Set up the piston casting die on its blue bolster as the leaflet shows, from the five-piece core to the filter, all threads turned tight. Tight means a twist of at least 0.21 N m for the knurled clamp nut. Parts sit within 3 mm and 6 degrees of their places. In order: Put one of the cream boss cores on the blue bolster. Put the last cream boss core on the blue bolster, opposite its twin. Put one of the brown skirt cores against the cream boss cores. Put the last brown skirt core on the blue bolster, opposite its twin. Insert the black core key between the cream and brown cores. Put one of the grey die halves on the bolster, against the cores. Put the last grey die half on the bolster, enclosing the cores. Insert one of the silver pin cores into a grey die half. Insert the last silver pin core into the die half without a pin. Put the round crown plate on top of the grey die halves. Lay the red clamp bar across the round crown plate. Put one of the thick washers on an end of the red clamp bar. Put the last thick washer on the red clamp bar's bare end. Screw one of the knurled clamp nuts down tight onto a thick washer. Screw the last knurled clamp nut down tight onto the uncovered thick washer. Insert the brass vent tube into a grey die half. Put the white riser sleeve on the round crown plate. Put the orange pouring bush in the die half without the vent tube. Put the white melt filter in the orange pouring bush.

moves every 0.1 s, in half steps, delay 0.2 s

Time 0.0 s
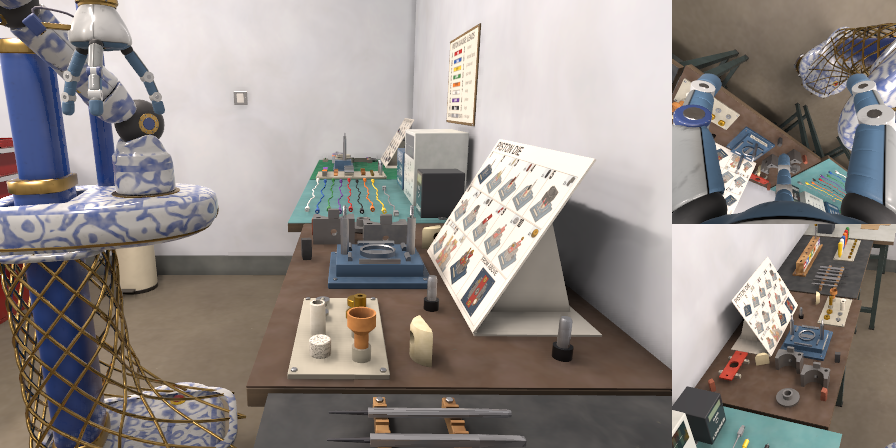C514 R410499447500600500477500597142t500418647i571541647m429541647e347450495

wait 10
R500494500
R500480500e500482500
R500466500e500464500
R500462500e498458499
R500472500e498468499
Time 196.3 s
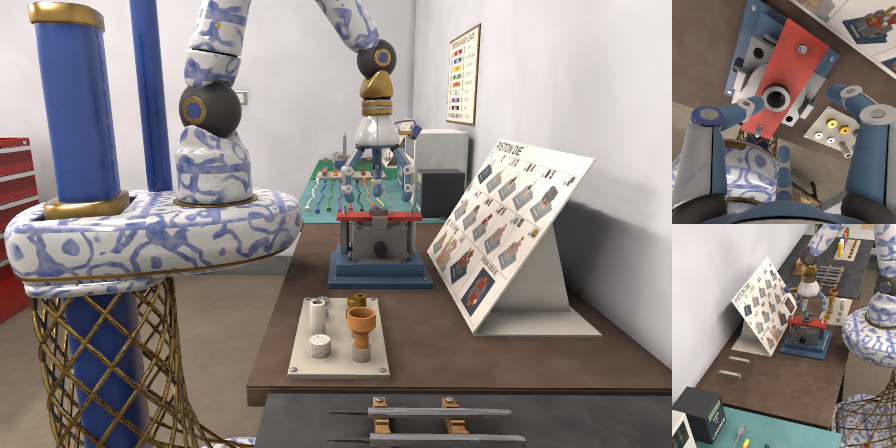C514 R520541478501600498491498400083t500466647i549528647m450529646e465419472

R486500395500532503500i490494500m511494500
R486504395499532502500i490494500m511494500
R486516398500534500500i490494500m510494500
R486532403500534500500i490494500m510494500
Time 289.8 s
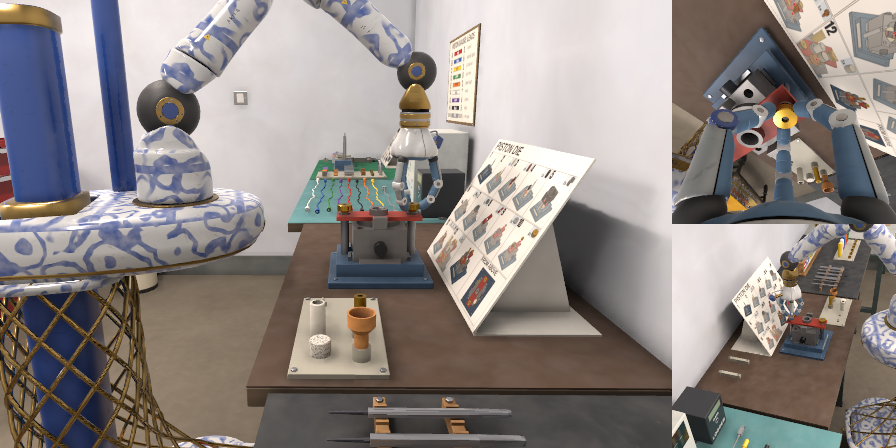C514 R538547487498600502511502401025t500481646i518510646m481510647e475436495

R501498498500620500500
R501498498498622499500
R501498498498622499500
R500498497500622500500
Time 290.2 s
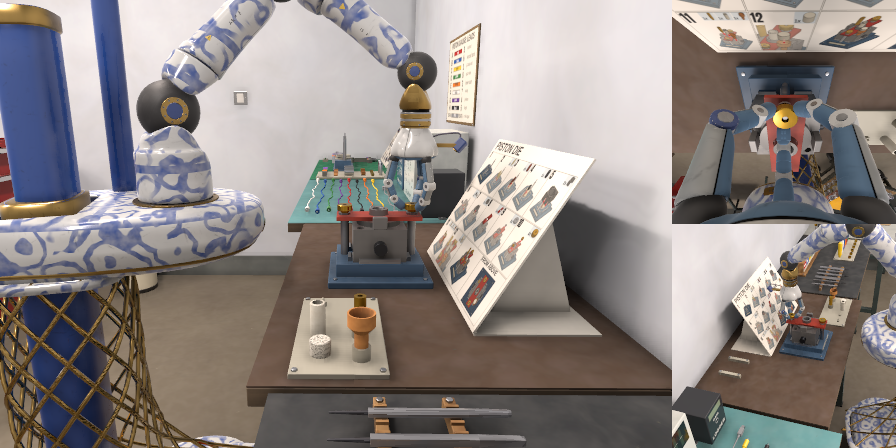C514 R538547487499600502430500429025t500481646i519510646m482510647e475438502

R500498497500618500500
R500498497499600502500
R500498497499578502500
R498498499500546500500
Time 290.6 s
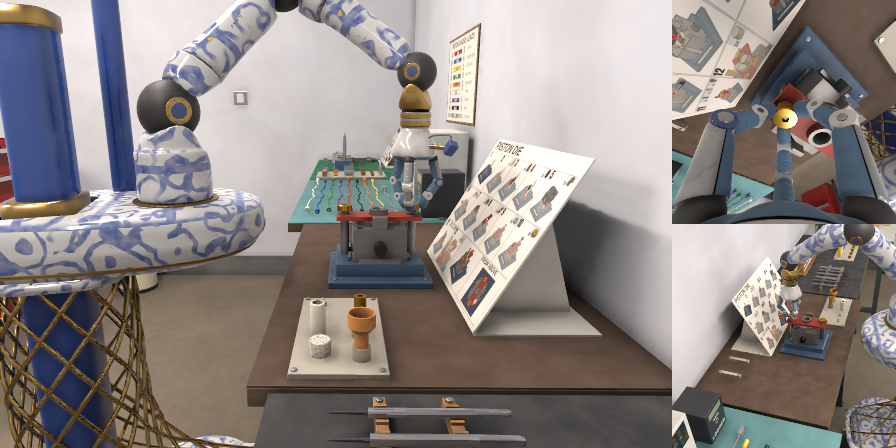C514 R539547486498600502400498504025t500481646i519510646m482510647e475442510

hold
hold
hold
R498498499500496500500t500504498i495497498m506498497
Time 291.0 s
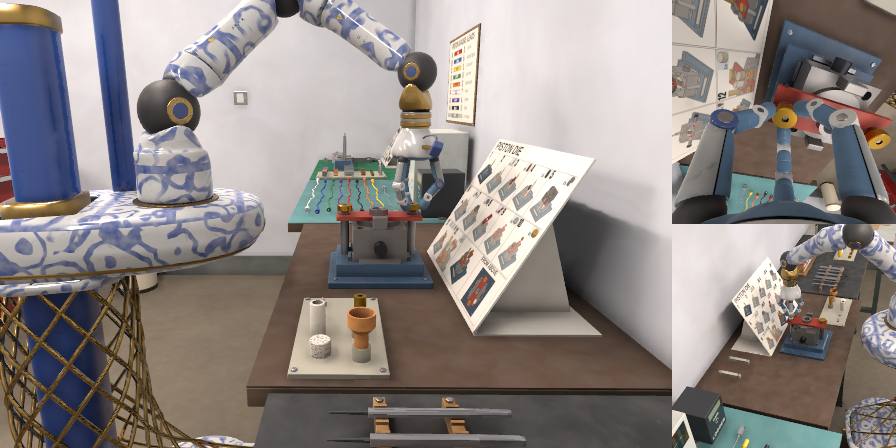C514 R539547486498600502403498524025t500481646i519510646m482510647e475443511

R498498499500494500500t500499500i499500500m501500500
R498498499500490500500i501501500m499500500
R500498500500484500500t500499500i502501500m499501500
R501498498497472500500t500498500i502501500m499501500
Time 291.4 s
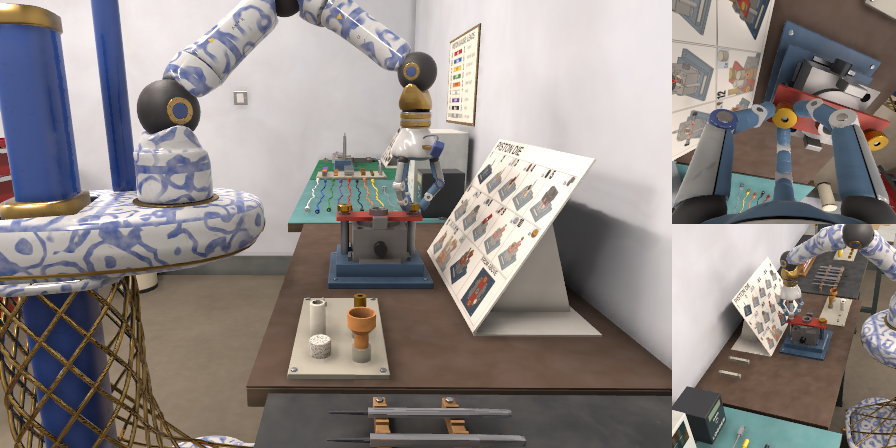C514 R538547486498600502402498520027t500479646i519511647m480510647e475443511

R500500497497456500500i502501500
R500500500500424500500i501500500m499501500
R499500502502396501500
R499498502502384501500i499500500
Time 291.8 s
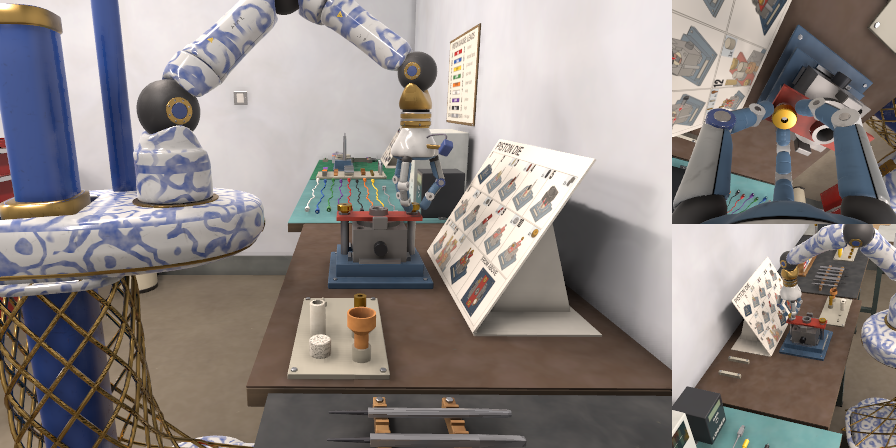C514 R538547486498600501401498485031t500478646i521512647m479511647e475441508

R499498502500380500500t500499500
R500498500500380500500
R500498500502380501500t500499500
R500500500502380501500t500499500
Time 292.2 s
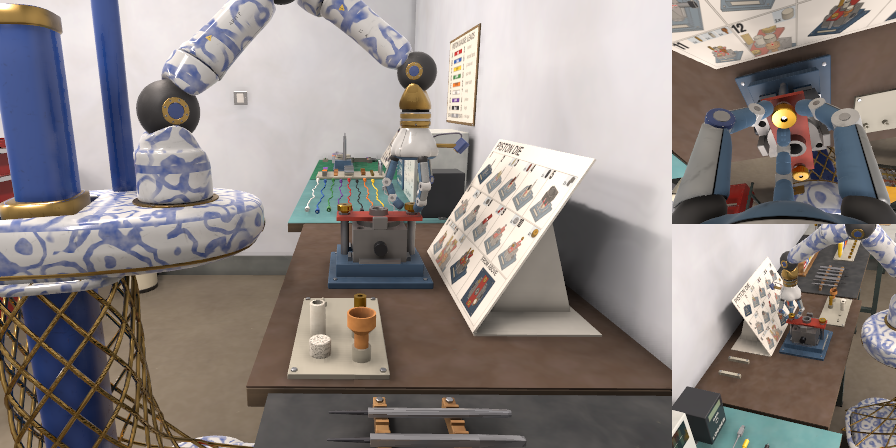C514 R538547486498600501447500415032t500477646i521512647m478512647e475438501

R499500502503380500500i501500500m501500500
R499500502500380500500
R498498499500380500500
R498500499502380501500
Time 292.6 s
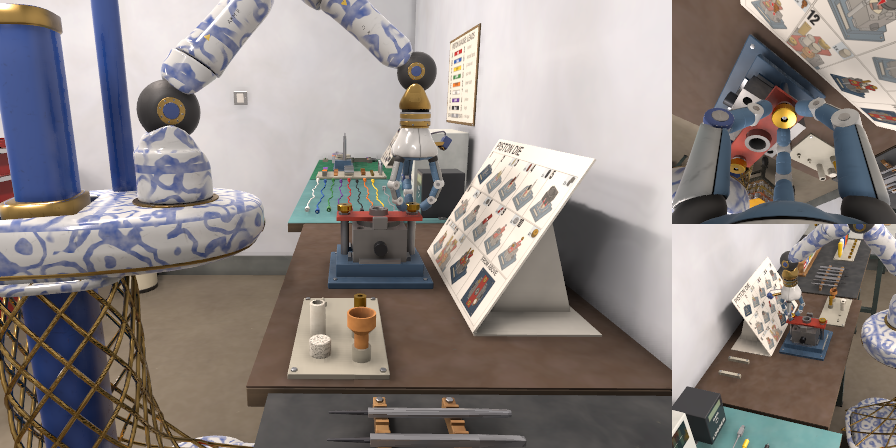C514 R538547486499600501532501405032t500476647i521512647m479512647e475436493

R498500499502380501500
R500500500500380500500
R498498499500380500500
R498498499502380501500
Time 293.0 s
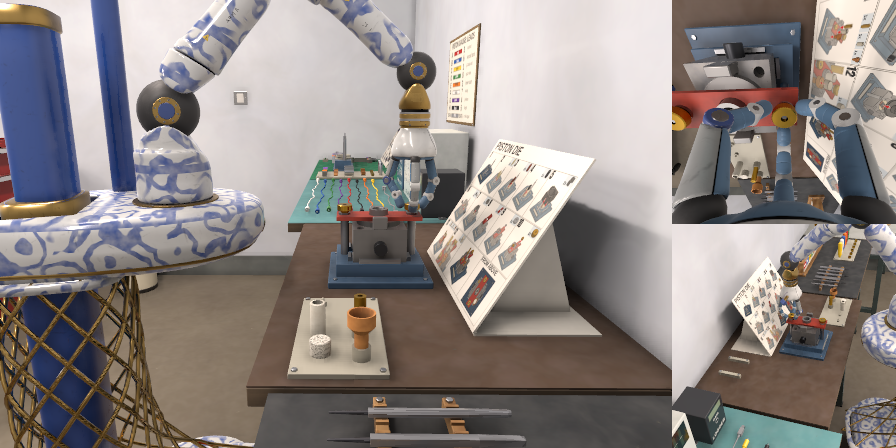C514 R538547486499600500593501464032t500476647i521512647m479512647e475434487

R498500499502380501500
R500500500500380500500
R501500498500380500500
R500500497499380502500
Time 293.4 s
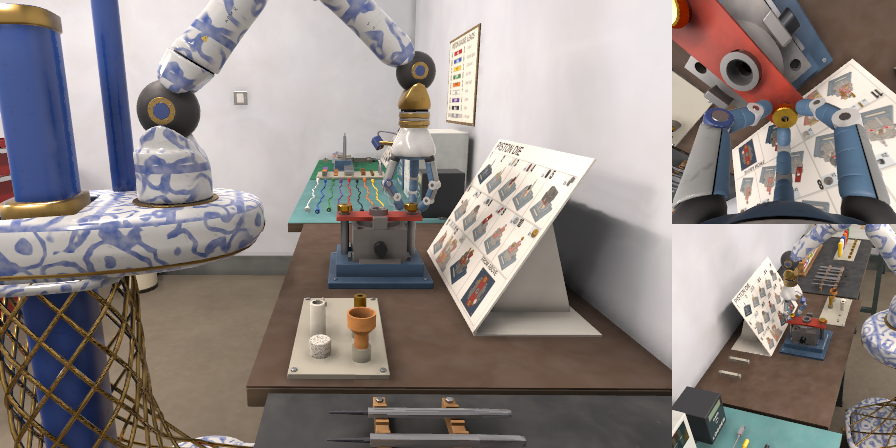C514 R538546486499600500587500549032t500476647i521512647m479512647e475434480

R500500497499380502500
R500500500502380501500
R500500500502384501500
R501500498500400500500
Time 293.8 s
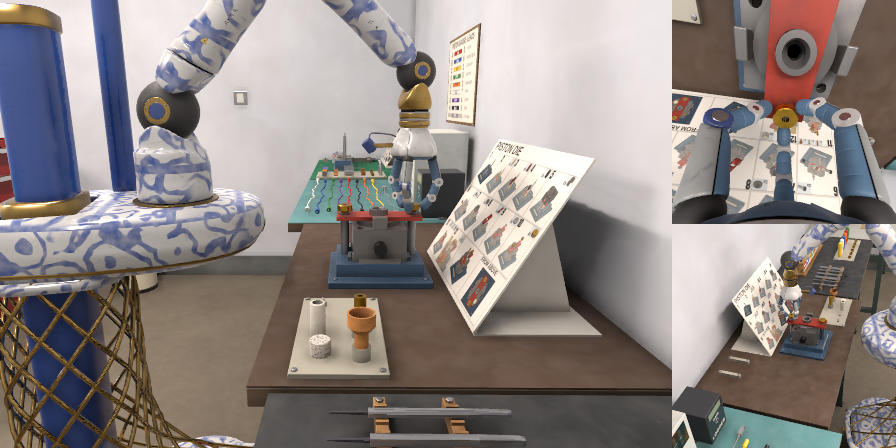C514 R538546486499600500518500598032t500476647i521512647m479512647e476435473

R501498498500422500500
R502500501500454500500
R500500500
hold
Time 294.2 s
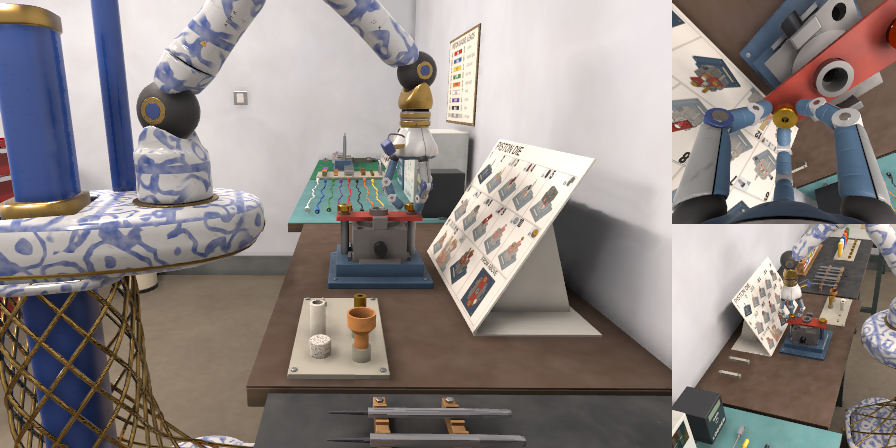C514 R539546485499600500461500592032t500476647i521512647m479512647e477436469

hold
R500500500500504500500t500503500i497499500m504498499
R500500500500508500500t500505500i495498500m506497499
R499500502500512500500t500505500m501499499
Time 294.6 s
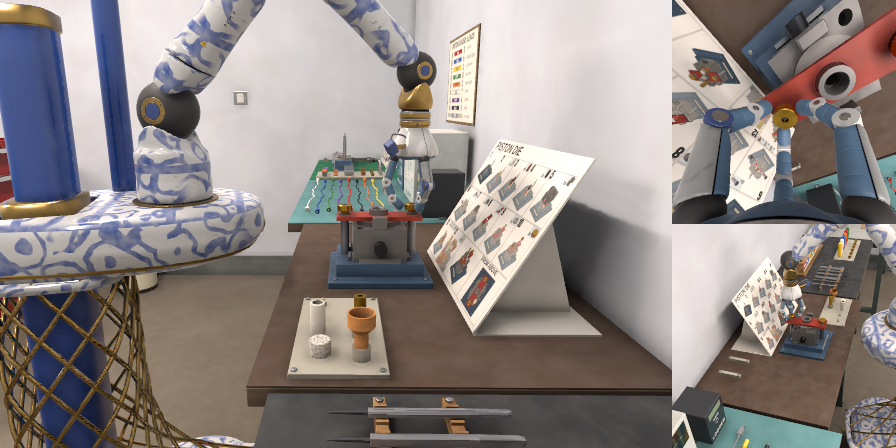C514 R539546485499600500461500592031t500476647i521512647m479512647e477435469

R500500500501516498500t500505500i495498500
R500502500503528500500t500501500i498499499m503498499
R499502502502546501500t500504498i494497497m508495497
R499502502500576500500t500505497i491496495m511494496
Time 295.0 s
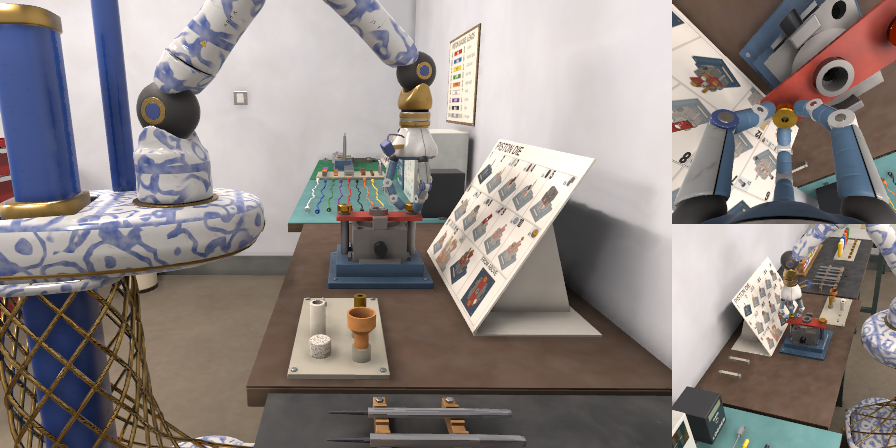C514 R539546485500600501473499596026t500481647i519510647m480512647e476435470

R499500502500604500500t500507497i490496496
R499500502500616500500t500508496i489496495m511494495
R499500502499620502500t500509496i488496495m512493495
R499500502499620502500
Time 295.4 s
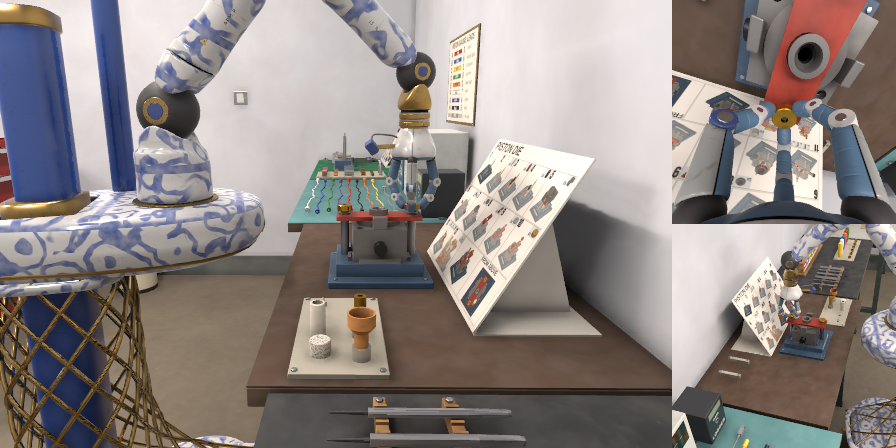C514 R538546486500600501540499592025t500481646i518509646m482511646e476434475

R499500502500620500500t500508497
R500498503500620500500
R500500503500620500500
R502500501500620500500
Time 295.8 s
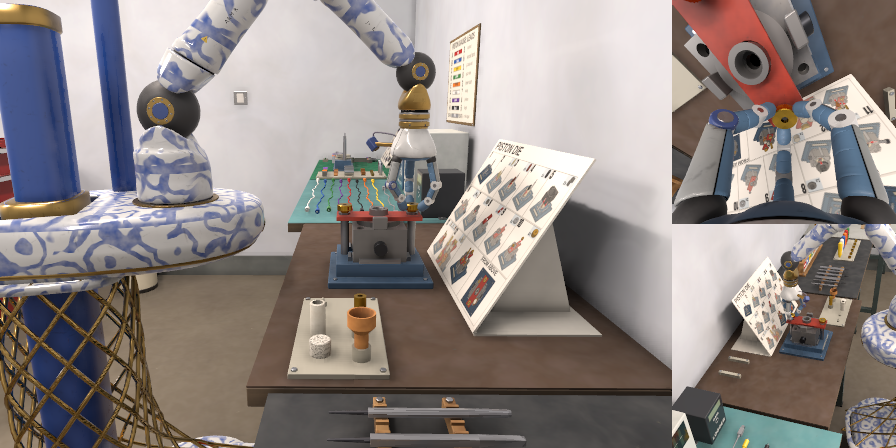C514 R538547486499600501596501527024t500481646i518510646m481511647e475434482

R502498501500620500500
R502500501500620500500
R502500501500620500500
R502498501500620500500
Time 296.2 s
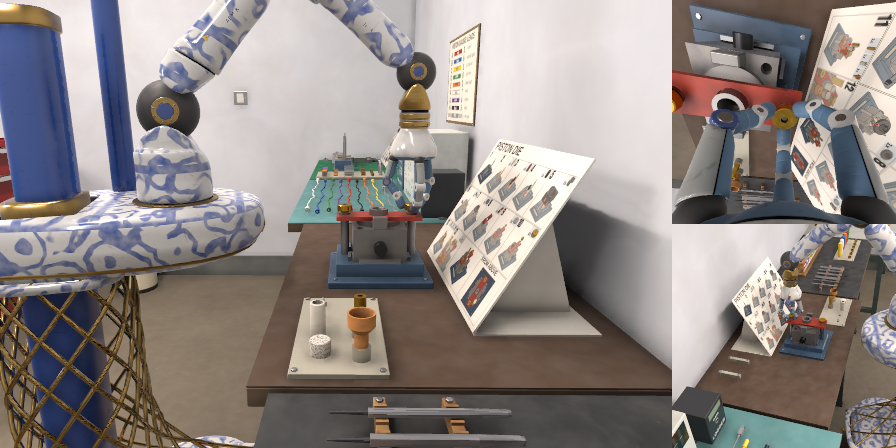C514 R538547487499600501582502443024t500481646i517510646m481510647e475435488

R502500501500620500500
R500500500500620500500
R500498500500620500500
R501500498500620500500
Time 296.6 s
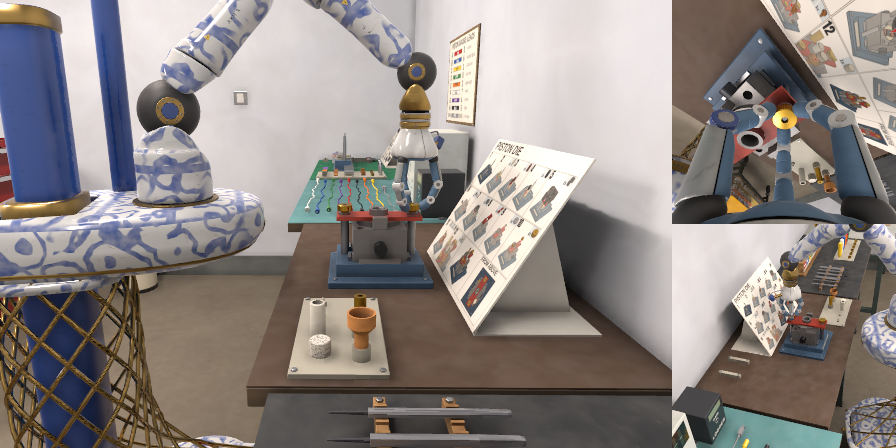C514 R538547487499600502509502400024t500481646i517510646m481511647e475436495

R501500498500618500500
R500498500499618502500
R500498500499620502500
R500500500500620500500
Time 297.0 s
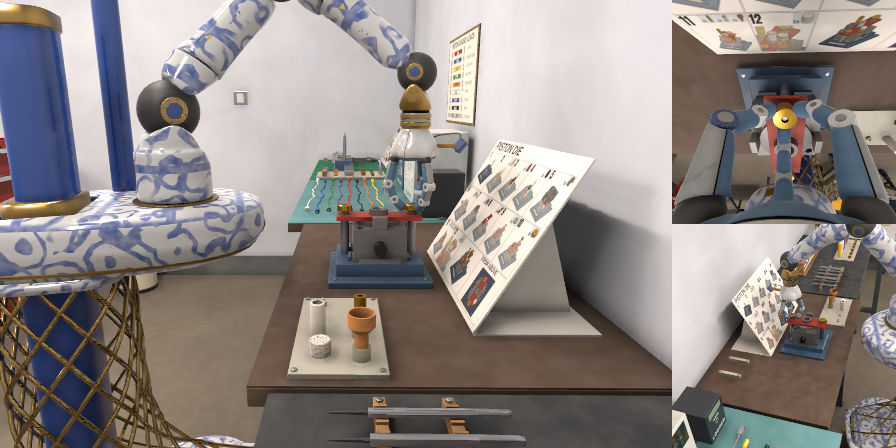C514 R539547486498600502429501429024t500481646i518510646m481511647e475438502

R498500499498618499500
R498498499499600502500
R500498500499578502500
R500498500500544500500
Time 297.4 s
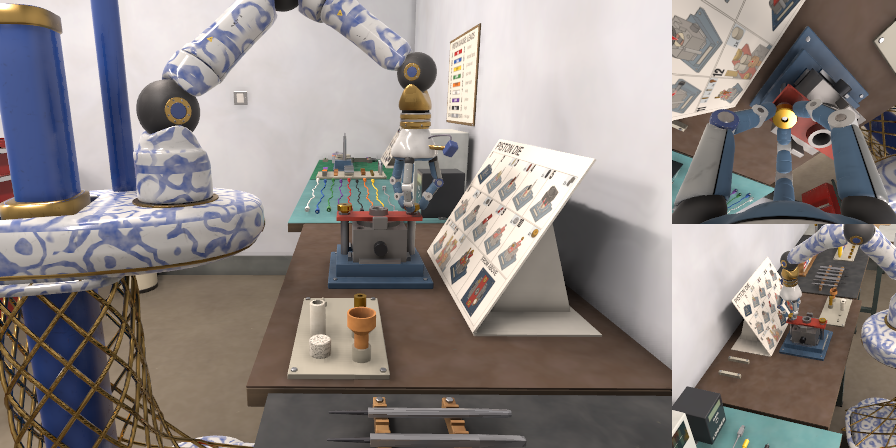C514 R538548486498600502400498504024t500481646i518510646m482511647e475442509

hold
R500500500500502500500
hold
Rt500506497i491496496m509495496
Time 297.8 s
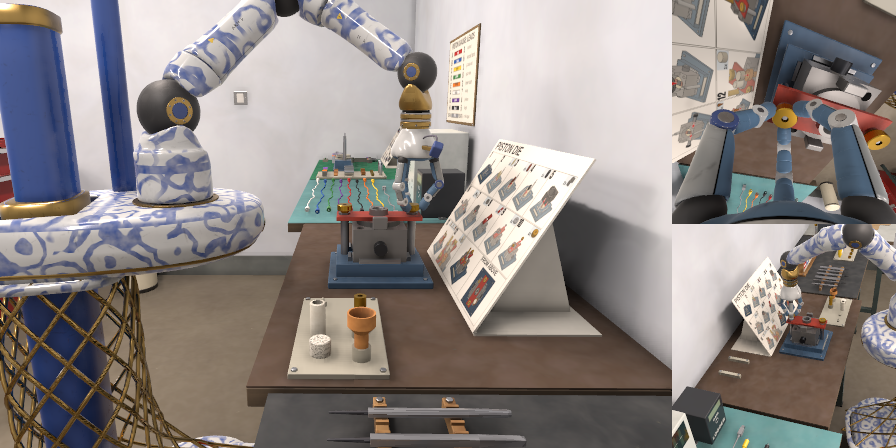C514 R538548486498600502403498524024t500481646i518510646m482511647e475443511

R500498500500496500500t500502499i497499499m503498499
R500498500500494500500t500499500i501500500m499500500
R500500500498490499500t500499500i501501500m499501500
R500500500498484499500t500498500i501501500m499501500
R500500500500472500500t500497500i502501500m498501500
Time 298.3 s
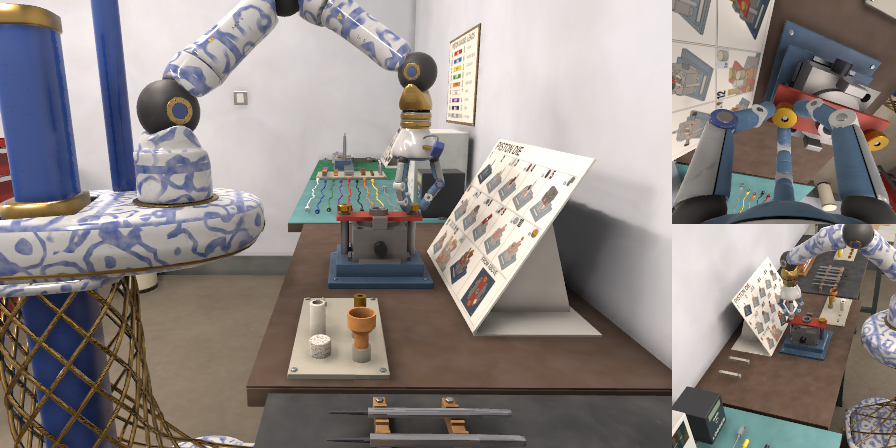C514 R539548486499600502402498520028t500480647i520511647m480511647e475443511

R500500500499456502500m498501500
R500500500500428500500t500498500
R499500502500400500500
R498500499500388500500t500499500
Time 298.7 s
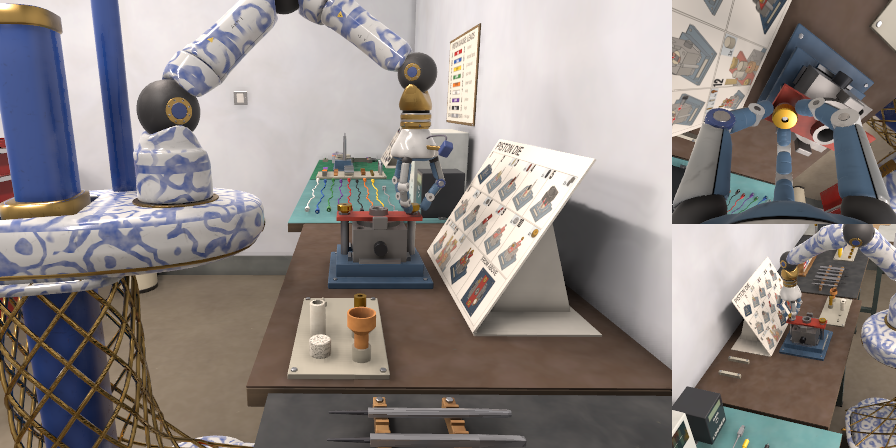C514 R539548486498600501401499486032t500477647i521512647m479512647e475441508

R500498500500386500500
R499498502500386500500
R499498502500386500500
R499500502502386501500
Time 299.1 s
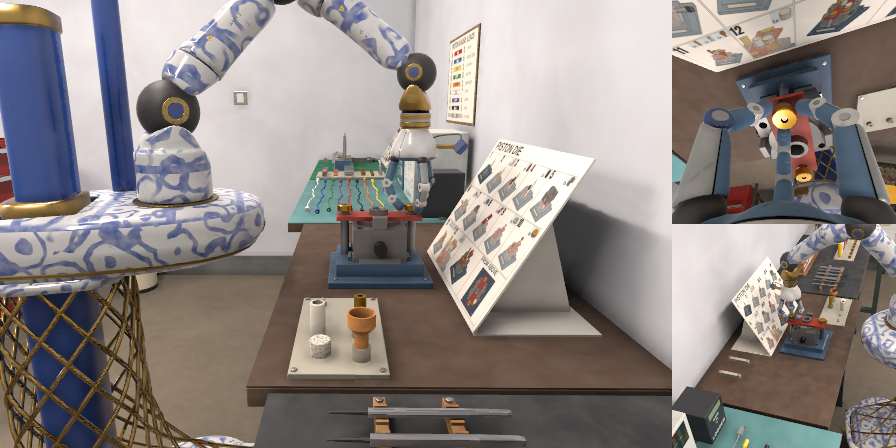C514 R538547486499600501443500418033t500476647i522512647m478512647e475438501

R499500502502386501500
R500500500500386500500
R498498499500386500500
R498498499500386500500
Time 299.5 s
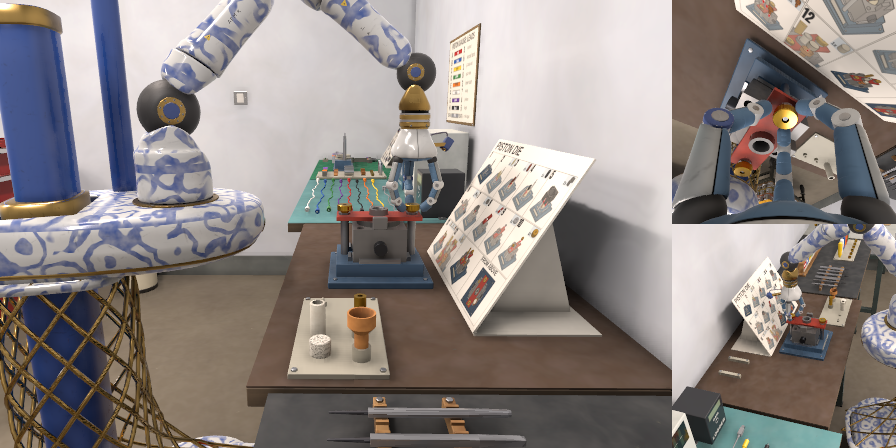C514 R538547487499600501523501403033t500476647i522512647m478512647e475436494

R498500499502384501500
R498500499502386501500
R498500499500386500500
R500500500500386500500
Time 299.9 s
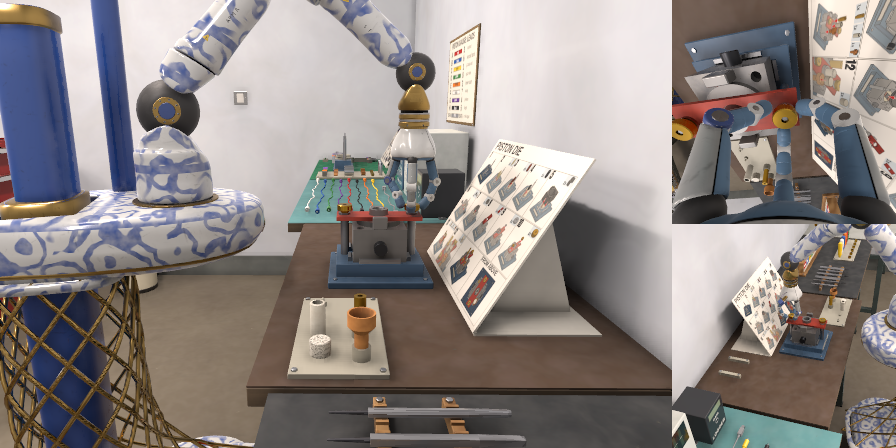C514 R538547486499600501588501453033t500476647i522512647m478512647e475435487

R500500500499386502500
R498500499499386502500
R498500499502386501500
R500498497502386501500
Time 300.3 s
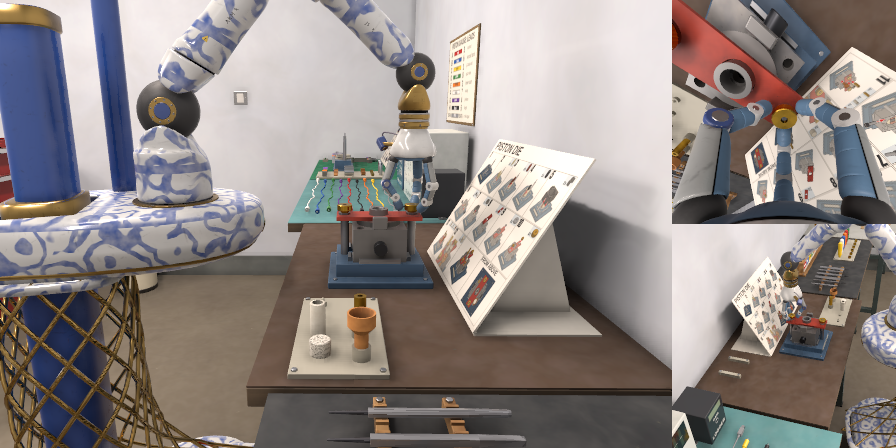C514 R538547486499600500594501534033t500476647i522512647m478512647e475434481

R501500498500386500500
R501500498500386500500
R501500498500388500500
R501498498500404500500
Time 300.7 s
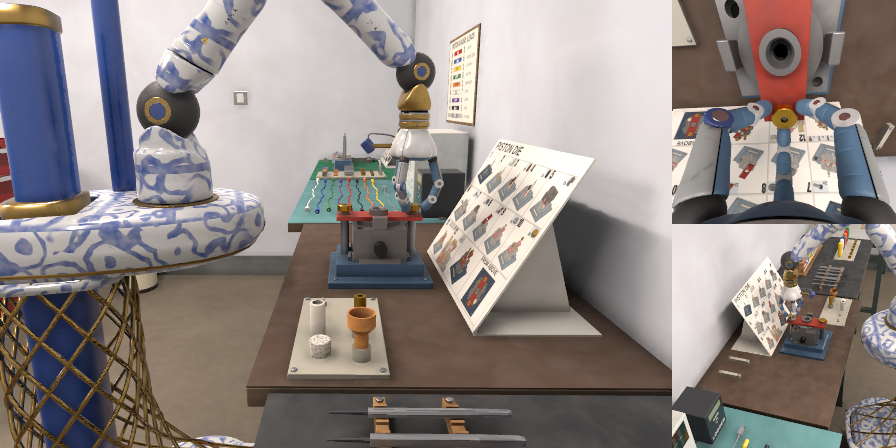C514 R538547486499600500538500593033t500476647i522512647m478512647e476435475

R500500500500426500500
R500500500500458500500
hold
hold
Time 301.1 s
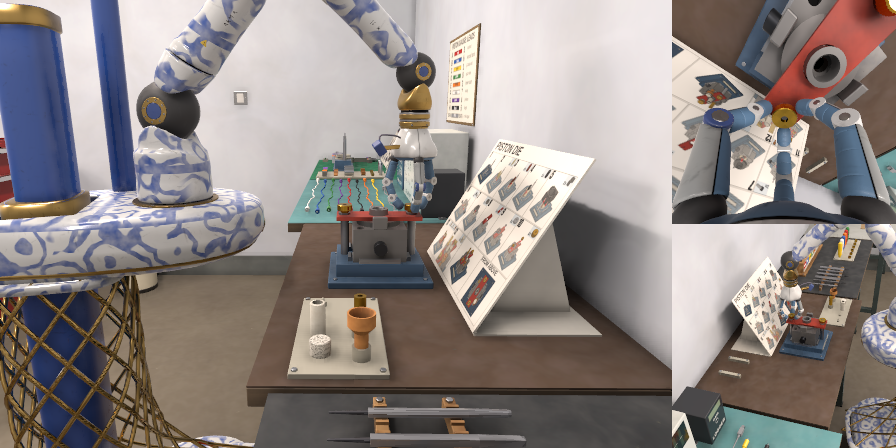C514 R539546486500600500484500599033t500476647i522512647m478512647e476435470

hold
R499500502t500505500i495498500m506497500
R499500502500504500500
R499500502500510500500t500505500i495498500
R500500500500516500500t500501499i498499499m503498498
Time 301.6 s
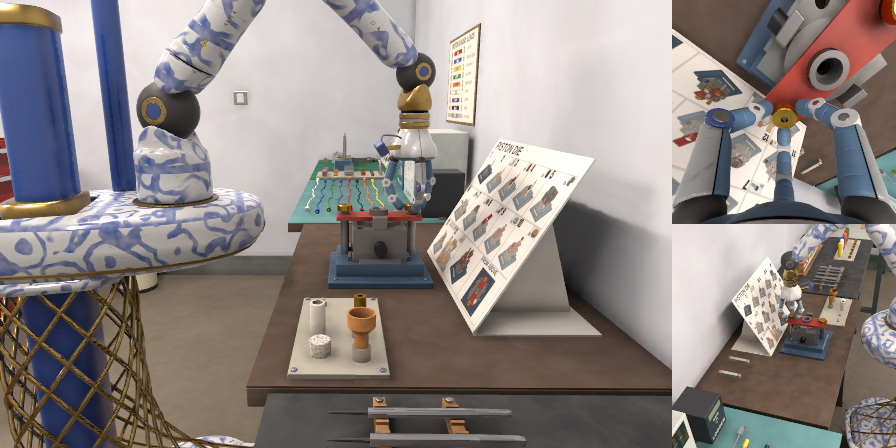C514 R539546486500600500484500599027t500479647i519511647m481511648e476435470

R500500500500528500500t500513494i483491491m518489490
R498500499500544500500t500524487i470483479m531481478
R498500499500570500500t500531480i462480468m538477467
R498498499500596500500t500527483i465482473m534478472
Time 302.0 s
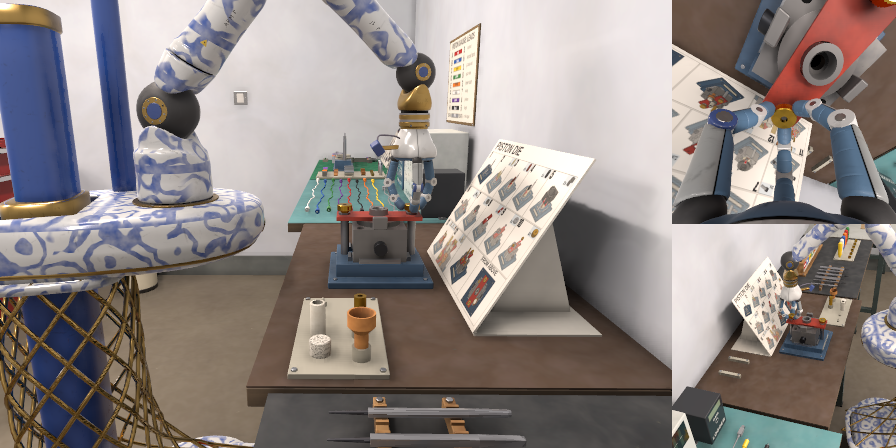C514 R538547486500600500505500600023t500481646i518509646m483511647e476435472

R500496500500608500500t500529482i463481470m536477469
R500496500500610500500m536476469
R500496500498610499500
R501496498498610499500
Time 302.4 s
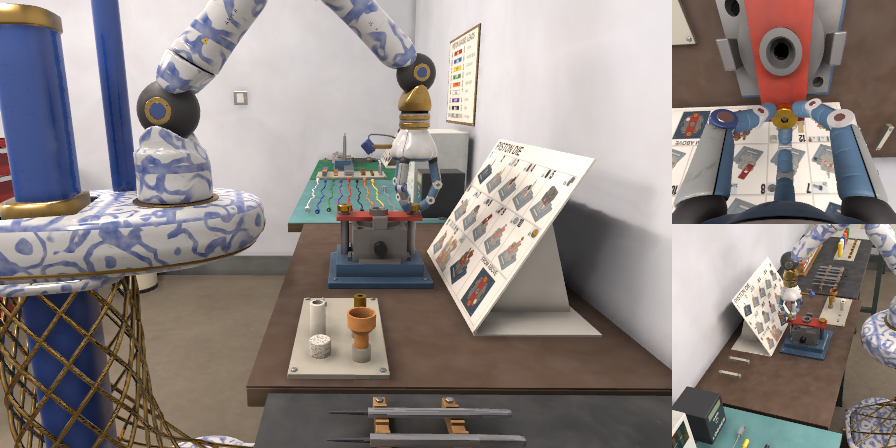C514 R538547486499600500571500570022t500482645i518509646m484511646e476435478

R501496498498610499500
R501496498500608497500
R501494498500608497500i461483470m534475470
R501494498501610498500
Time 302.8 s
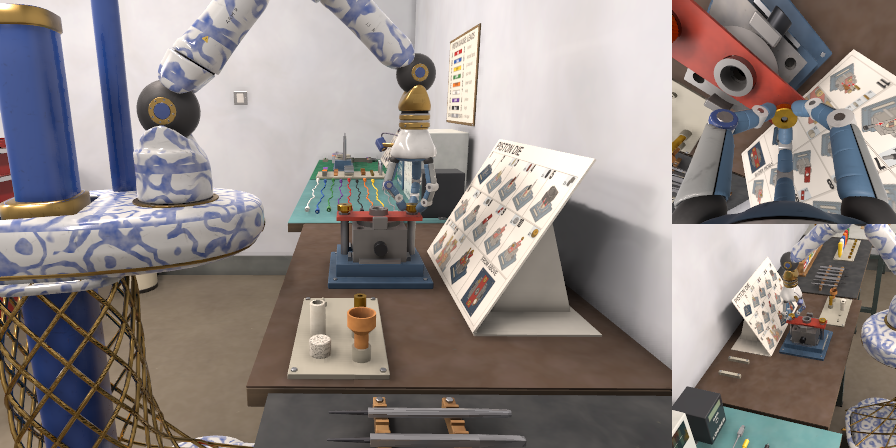C514 R538547486499600500600501498022t500482645i518508646m485511646e475434484

R501494498500610500500
R500494497498610499500
R500494497500610497500
R500492497500606497500
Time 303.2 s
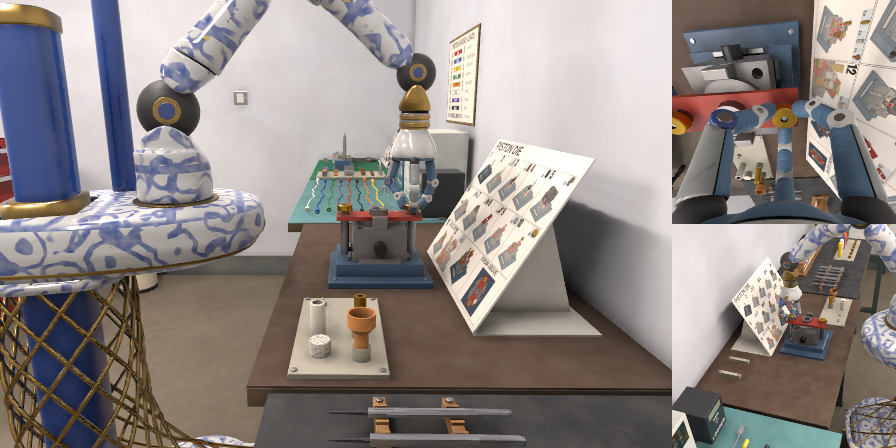C514 R538547486499600500568501427022t500481646i518508646m484510646e475435490

R501492496498592499500
R500492497498574499500
R500492497500554497500
R500492497500540497500
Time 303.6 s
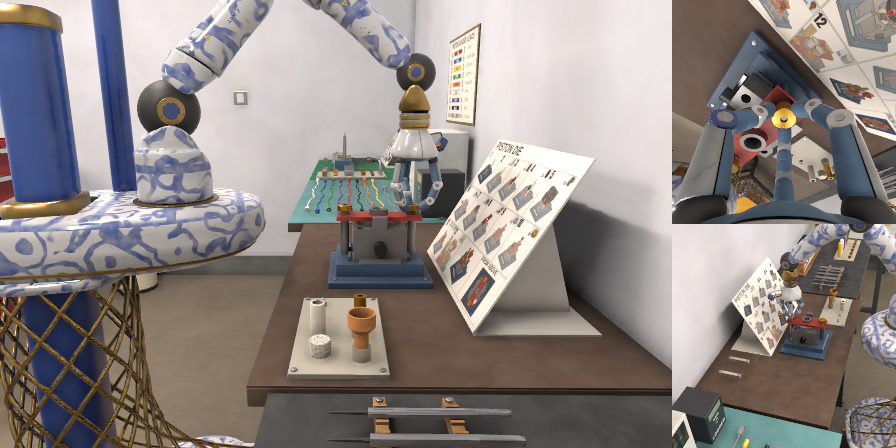C514 R538547486499600500508500400022t500481646i517508646m484510646e475436495

R500492497500534500500
R500492497500532500500
R500492497498532499500
R500492497498532499500i462483470m535475469
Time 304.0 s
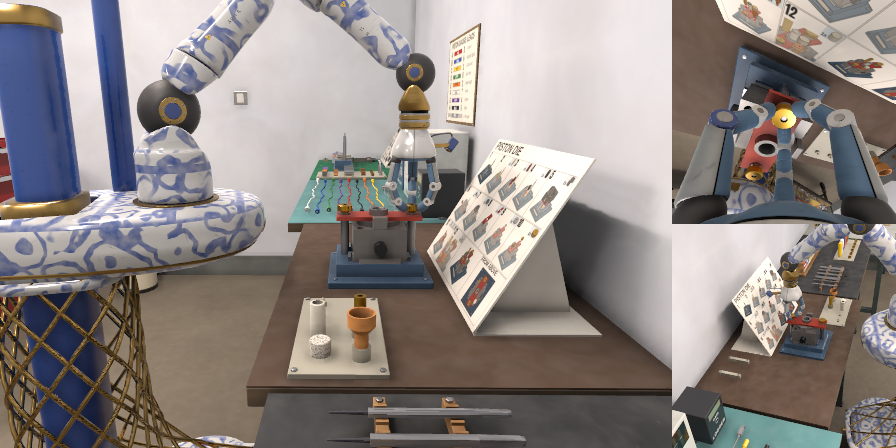C514 R538547486499600500480500402022t500481646i517509646m483510646e475437497

R500492497500534500500
R500492497501534498500
R500492497500532497500
R500490497498532499500
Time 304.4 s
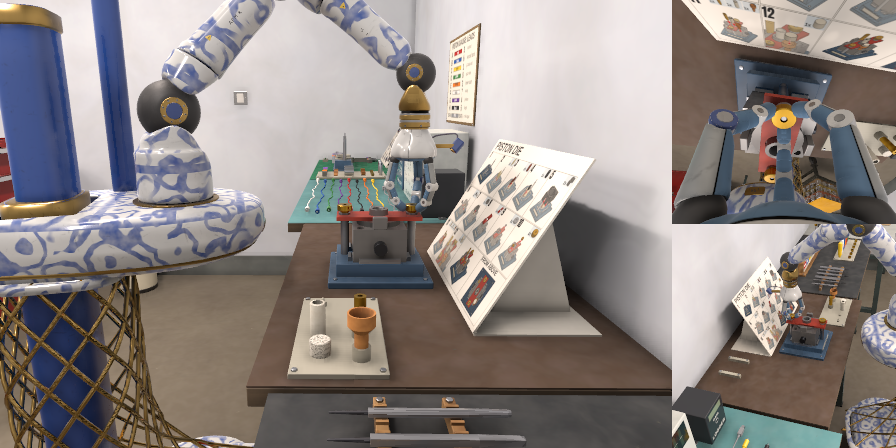C514 R538548486499600500457500410022t500481646i516509646m483510647e475437499

R500490497500532500500
R500492497500534500500
R500490497498534499500
R500490497498532499500
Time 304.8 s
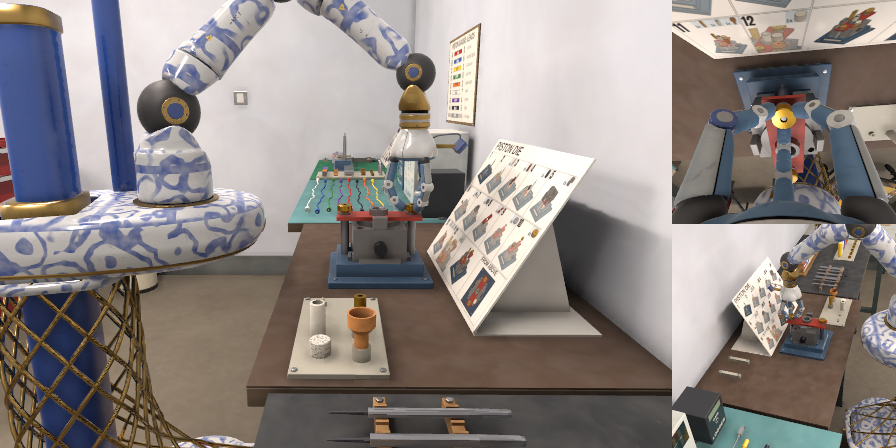C514 R538548486499600500436500423022t500481646i516509646m483510647e475438501

R500490497500532497500
R500490497501534498500
R500490497500534500500
R501490498498534499500
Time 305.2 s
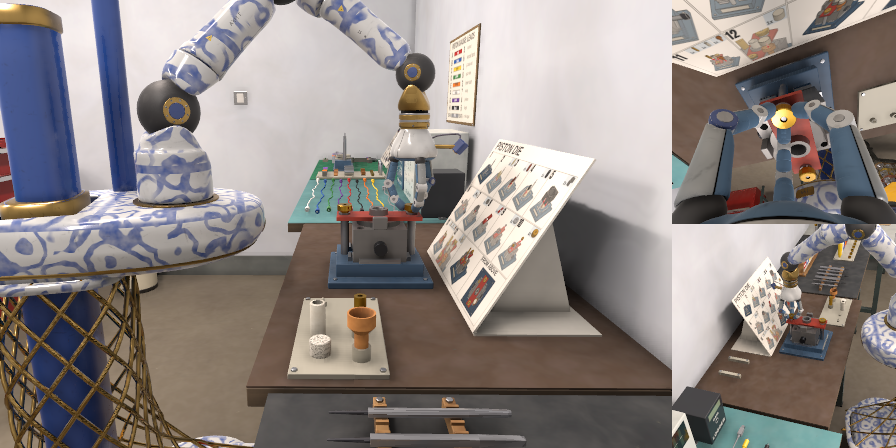C514 R538548486499600500420500440022t500481646i516509646m483510647e474439504

R501490498498534499500
R500490497501532498500
R500490497501524498500
R500490497498516499500
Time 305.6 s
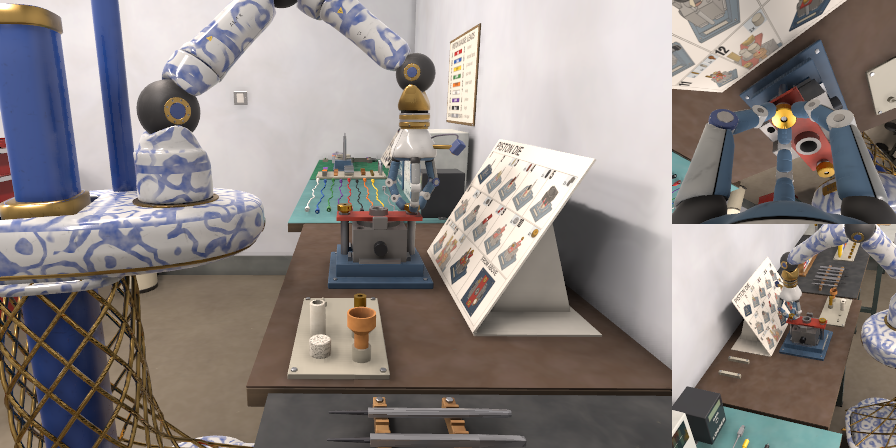C514 R538548486499600500408499461022t500481646i517508646m484511647e474440506

R500490497498512499500
R500490497500512500500t500529481i462485470m534473468
R500490497500512500500
R501490498500512500500
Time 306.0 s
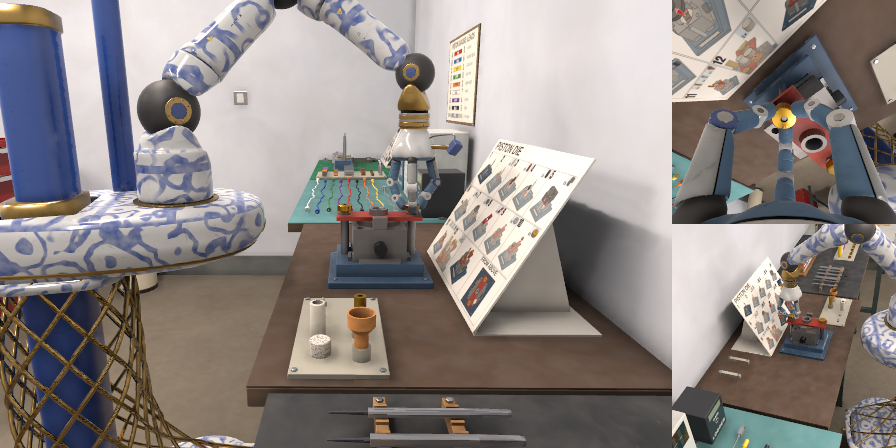C514 R538548486499600500404499471022t500481646i517508646m484512647e474440507

R500490497498512499500m533471468
R500490497498512499500
R500490497500512500500
R500490497501512498500t500529482i461486470
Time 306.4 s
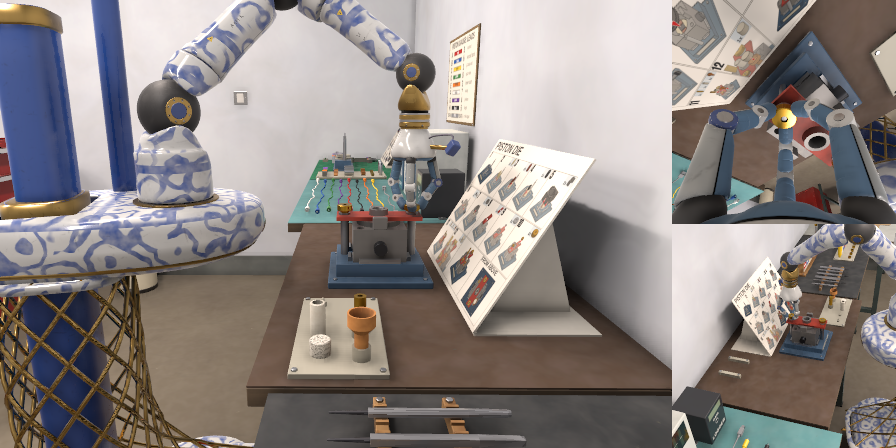C514 R538548486499600500402499478022t500482645i517508646m484512647e474440508

R500490497500512497500
R500490497498512499500
R501490498500512500500m532470468
R498498499500500500500
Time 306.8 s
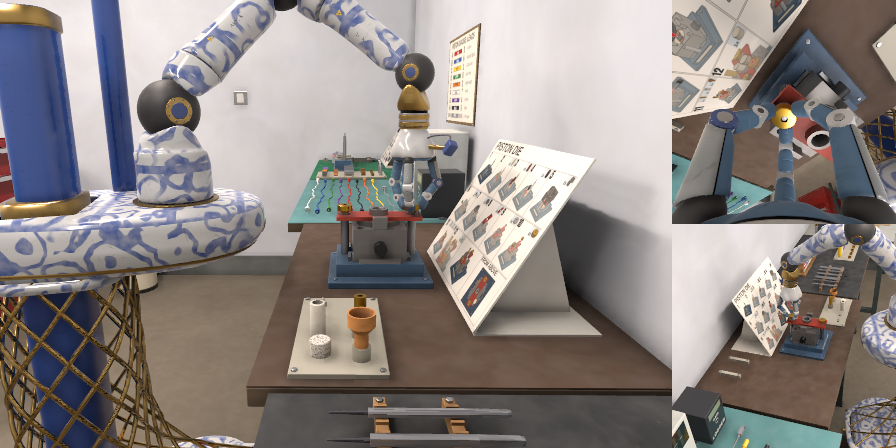C514 R538548486499600500401499486022t500482645i517508646m484512647e474441508

Ri460487470m532469467
hold
hold
hold
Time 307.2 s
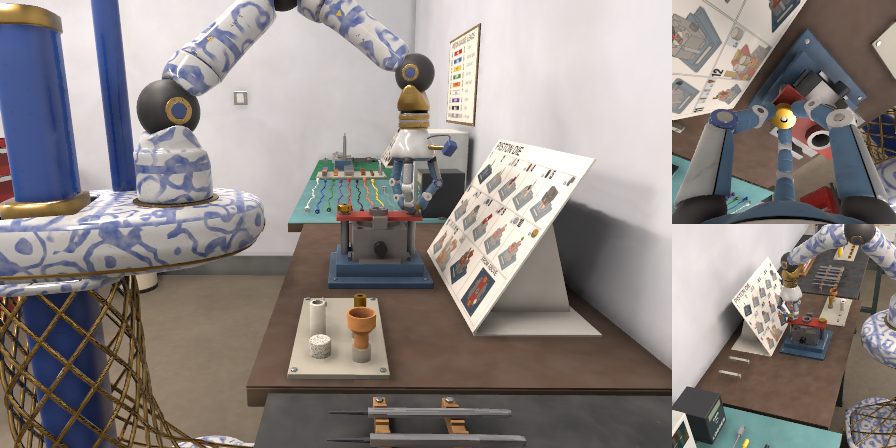C514 R538548486499600500401499485022t500481645i517508646m484511647e474441508

Rt500526484i464488474m530471471
Rt500490499i500502497m500497497
Rt500485499i508505498m491505499
Rt500485498m492505498
Rt500491500i511506499m490507499
Rt500501502i505503502m495503501
Rt500505503i501501503m499500502
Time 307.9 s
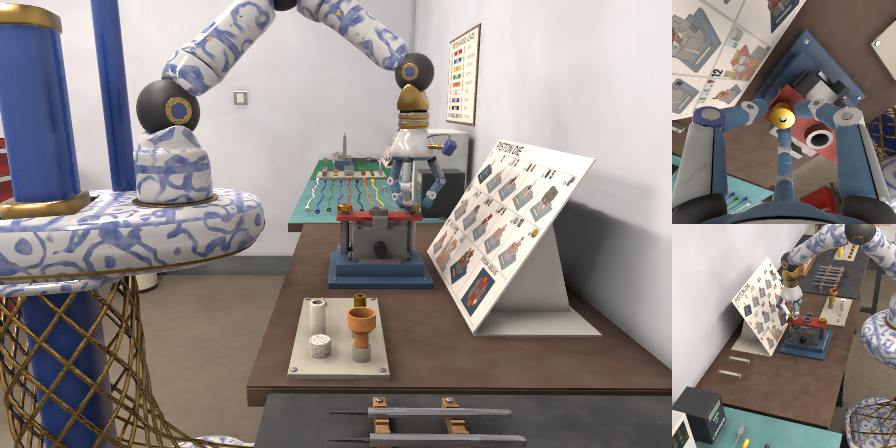C514 R538548486500600500401500486041t500467644i523512644m477515645e474440508

Rt500505502m502498502
Rm502497501
R500500500i498500500
hold
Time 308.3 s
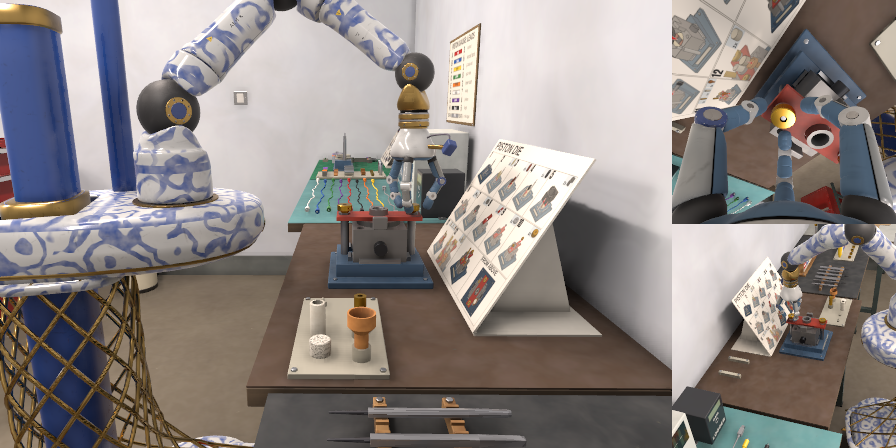C514 R538548486499600500401499486043t500471647i526514646m474516647e474441508

Ri499500500
hold
R500496500t500503500i498499500m503499500
R500480500t500505500i496498500m505497500
R498462496t500505500i496498500
R493456483500498500500t500505500i496498500m504497500
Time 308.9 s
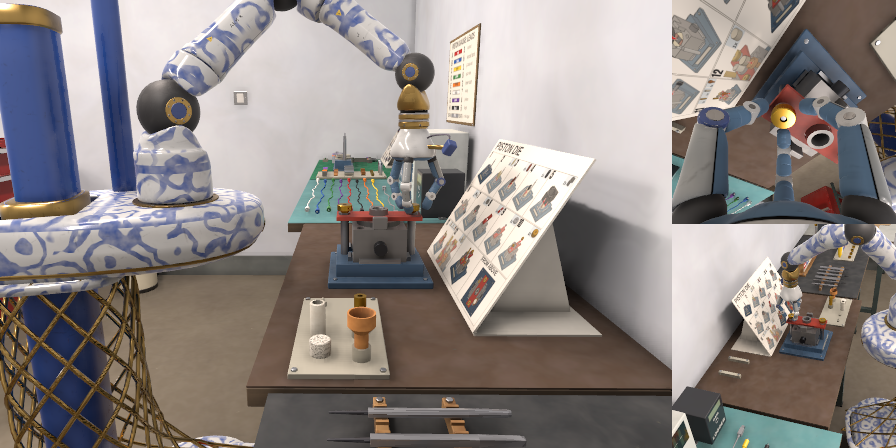C514 R538547486499600500401499486038t500473647i524514646m476514647e474440508

R486464467500494500500t500501499i499499499m502499499
R477484441500486500500t500505498i494497498m507496497
R469506420502476501500t500501500i499499500m502499499
R465518406502466501500t500504500i496498499m505498499
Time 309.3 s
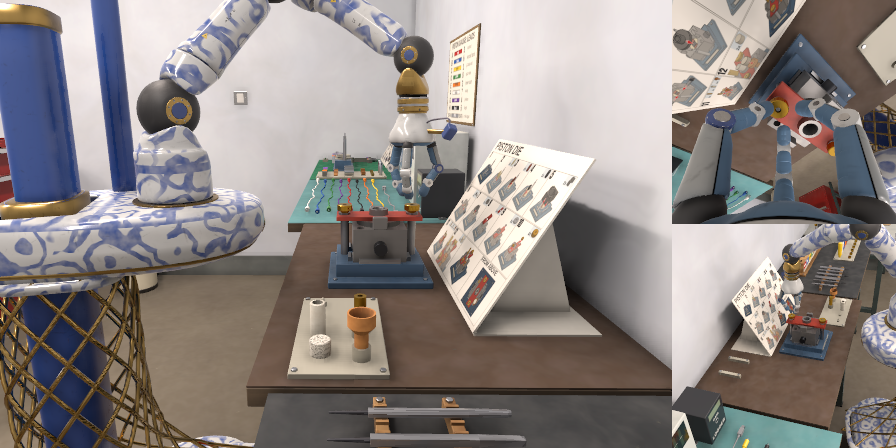C514 R536539481500600500401500483029t500478646i520512646m481511646e470435504

R462522401499460502500t500505498i494496497m507496497
R462522401499458502500t500499501i501500501m498501501
R462522401500458500500
R463522399500458500500
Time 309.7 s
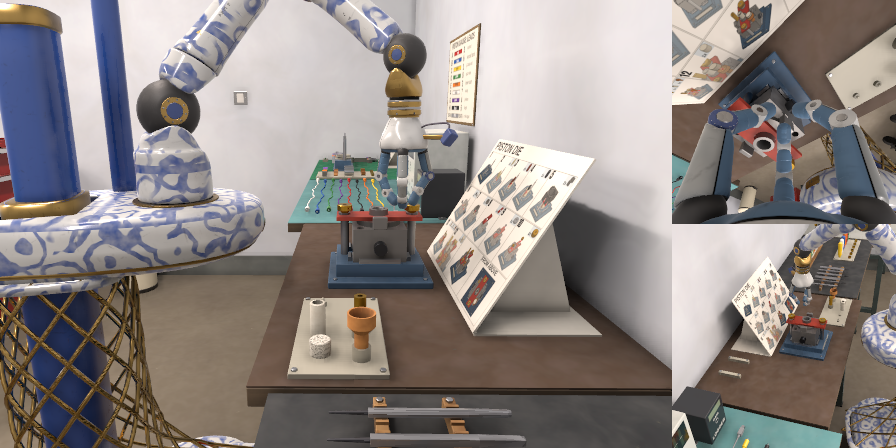C514 R529543462500600501409500459016t500483645i515508644m487507644e472433492

R460522399500456500500
R462522401499456502500
R460522399499456502500
R462522401500458500500
